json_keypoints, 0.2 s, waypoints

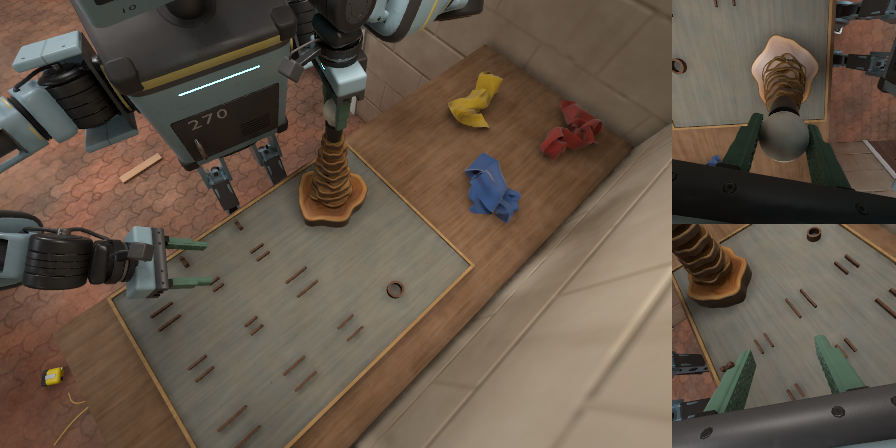R 423 -194 205, 17 68 -71, 97 -25 0, 62. L 337 148 346, 0 0 -100, -99 13 0, 43. Base. Camera 694 -85 794, -33 24 -91, 51 86 4
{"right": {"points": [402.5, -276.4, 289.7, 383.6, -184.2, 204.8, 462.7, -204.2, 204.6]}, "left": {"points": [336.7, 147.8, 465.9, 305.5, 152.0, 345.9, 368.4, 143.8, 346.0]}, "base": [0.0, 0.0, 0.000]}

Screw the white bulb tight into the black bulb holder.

{"right": {"points": [402.5, -276.4, 289.0, 383.5, -184.2, 204.1, 462.7, -204.2, 203.9]}, "left": {"points": [336.4, 147.0, 464.9, 312.8, 163.5, 344.9, 360.4, 130.4, 345.0]}, "base": [-0.2, 0.2, 0.000]}
